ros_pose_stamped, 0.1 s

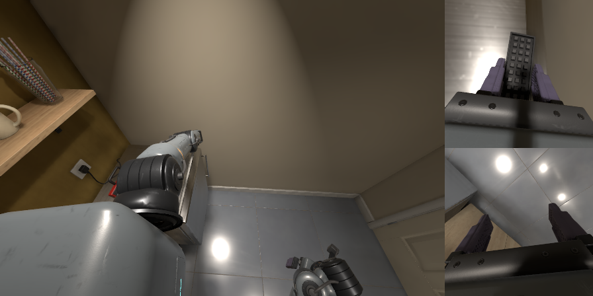R 461 43 172, 0 4 -100, 76 -64 -3, 94. L -109 823 24, -67 23 -71, 33 95 0, 45. Base. Head 83 50. Camera 169 77 879, 8 64 -76, 99 -12 0
right_pose: {position: {x: 0.4610, y: 0.0428, z: 0.1720}, orientation: {x: -0.907, y: -0.421, z: -0.007, w: 0.018}}
right_gripper: {position: 0.0940}
left_pose: {position: {x: -0.1089, y: 0.8226, z: 0.0243}, orientation: {x: -0.153, y: -0.912, z: -0.063, w: 0.376}}
left_gripper: {position: 0.0453}
base: {forward: 0.0000, left: 0.0000, turn_left: 0.000}
head: {pan: 1.451, tilt: 0.865}

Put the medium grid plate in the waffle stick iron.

right_pose: {position: {x: 0.4610, y: 0.0430, z: 0.1720}, orientation: {x: -0.907, y: -0.421, z: -0.007, w: 0.018}}
left_pose: {position: {x: -0.1094, y: 0.8227, z: 0.0281}, orientation: {x: -0.152, y: -0.911, z: -0.064, w: 0.377}}
left_gripper: {position: 0.0354}
base: {forward: 0.0001, left: 0.0000, turn_left: 0.000}
